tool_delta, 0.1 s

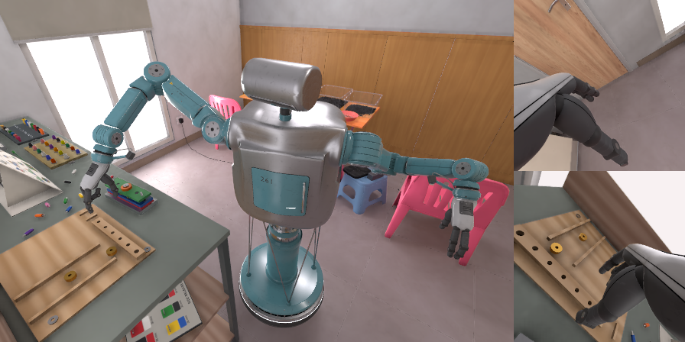R -528 556 655, -1 100 1, -47 1 -88, 52, tips 16 2 124, 15 93 126, 7 43 74. L 585 627 538, 0 100 0, 31 0 95, 96, tips 15 12 123, 21 -106 124, 4 -106 125. Base. Camera 676, -1 56 83, 100 1 0

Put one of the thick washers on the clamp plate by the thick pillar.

R522543508500500500485t500512485i500489488m500500500 L500500500 B500500500
